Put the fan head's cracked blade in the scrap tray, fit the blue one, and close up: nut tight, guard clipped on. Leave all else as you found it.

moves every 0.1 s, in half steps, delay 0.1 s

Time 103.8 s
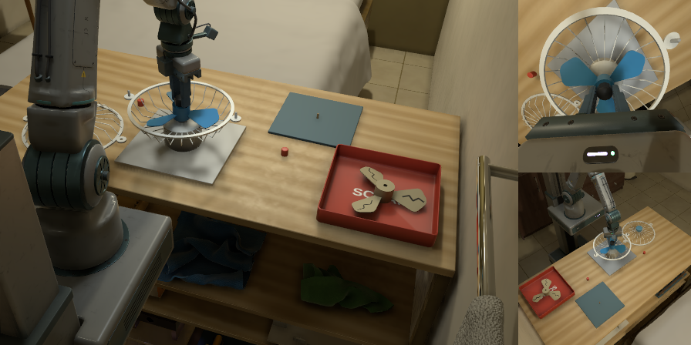C539 R459674522501600500546499411029e431558462

R498500499502626501500
R498500499502626501500
R498500499503624502500
R498500499502624501500
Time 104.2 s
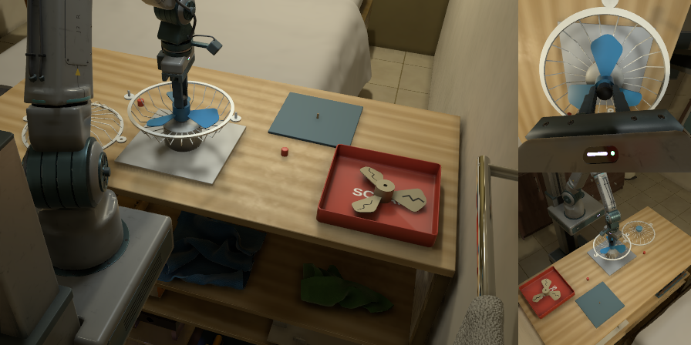C539 R459674522500600499464499407029e425559464

R498500499502626501500
R498500499500628500500
R499500497500614500500
R498500496500590500500
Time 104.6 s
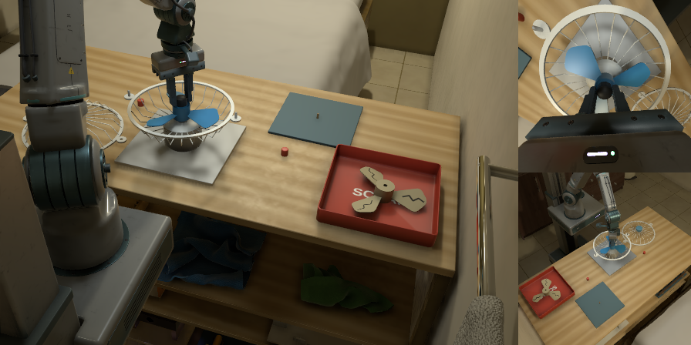C539 R459674523500600500406500465030e419561466

R498502496500556500500
R497502498500526500500
hold
hold
